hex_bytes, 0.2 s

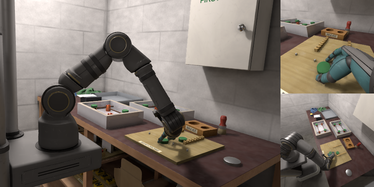R 124 353 966, -42 74 52, 78 0 63, 29, tips 13 11 105, 13 68 106, 6 36 62. Camera 1199, 1 17 99, 100 -6 0

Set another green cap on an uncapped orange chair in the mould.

800800800800800800B5A80282B8008007E0800800800800
